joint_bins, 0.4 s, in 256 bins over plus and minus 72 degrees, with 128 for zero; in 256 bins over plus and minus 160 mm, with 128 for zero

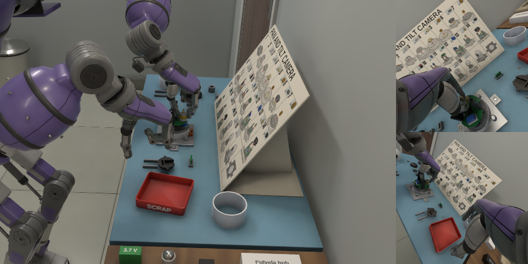R joints 73 50 -20 108 68 -87 -2, 536 -246 153, 0 0 -100, 82 57 -1, 46, tips 15 5 124, 15 88 125, 7 44 74, -10 40 66. L joints 129 25 -111 107 52 -73 96, 553 33 74, 1 3 -100, -100 -6 -1, 7, tips 15 -31 124, 15 -61 125, 6 -45 63, -10 -43 56. Torso joints 351. Base. Camera 721 -887 633, -11 83 -55, 98 17 6

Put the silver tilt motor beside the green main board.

127 127 127 132 121 128 139 102 128 132 128 128 124 128 128 128 128 128 128 128 128 128 128 128 128 128 128 16 127 139 131 127 117 131 128 128 128 128 128 128 128 128 128 128
